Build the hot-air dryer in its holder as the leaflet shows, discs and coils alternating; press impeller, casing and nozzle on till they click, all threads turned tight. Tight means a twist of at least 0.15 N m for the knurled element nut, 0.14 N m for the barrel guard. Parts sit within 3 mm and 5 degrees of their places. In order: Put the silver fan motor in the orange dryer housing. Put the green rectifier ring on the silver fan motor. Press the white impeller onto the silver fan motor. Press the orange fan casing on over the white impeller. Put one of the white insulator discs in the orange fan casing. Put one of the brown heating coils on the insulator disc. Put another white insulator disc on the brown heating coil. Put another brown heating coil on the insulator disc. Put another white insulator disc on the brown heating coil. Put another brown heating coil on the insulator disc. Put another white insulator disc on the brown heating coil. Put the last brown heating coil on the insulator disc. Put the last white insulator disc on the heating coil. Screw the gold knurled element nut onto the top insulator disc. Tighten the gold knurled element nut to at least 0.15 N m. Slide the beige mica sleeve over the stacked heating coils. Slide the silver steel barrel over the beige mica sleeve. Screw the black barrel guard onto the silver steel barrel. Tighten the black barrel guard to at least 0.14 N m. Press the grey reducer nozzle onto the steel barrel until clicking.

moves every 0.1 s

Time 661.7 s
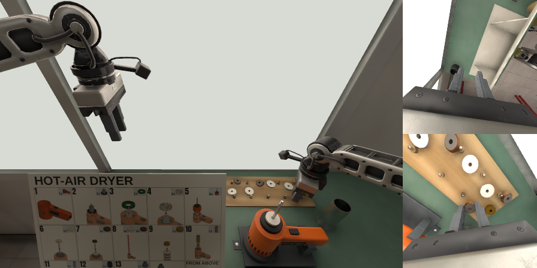C537 R582626328500600500554500584024e612550266 L451559329500600500508500400028e392519291 E509537

R483460485e510480494
R479459482499500500496
R477460481
R477461480
R476461480
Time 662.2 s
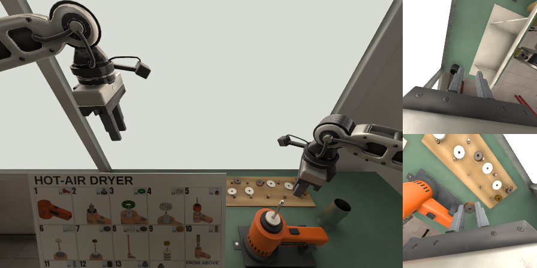C537 R571603319500600500554500584023e616541264 L451558329500600500508500400028e392519291 E509537

R476461480
R476462480
R475463479
R474463479
R474464478
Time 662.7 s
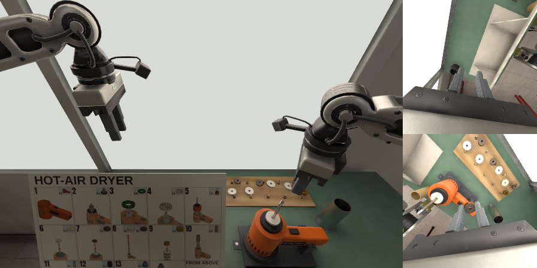C537 R557582308500600500554500584023e615533266 L451558329500600500508500400028e392519291 E509537

R473466478
R472469477e489480512
R472476476e489483512
R478493481
R486509488
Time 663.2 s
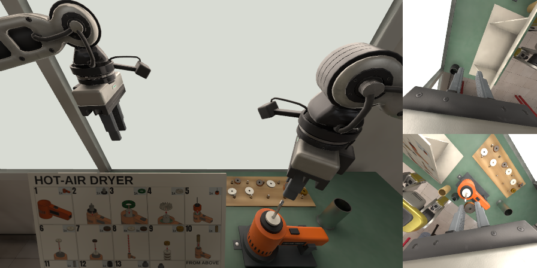C537 R543569296500600500554500584023e610525272 L451558329500600500508500400028e392519291 E509537

R494510495
hold
hold
R500504501500500500490
R500508501
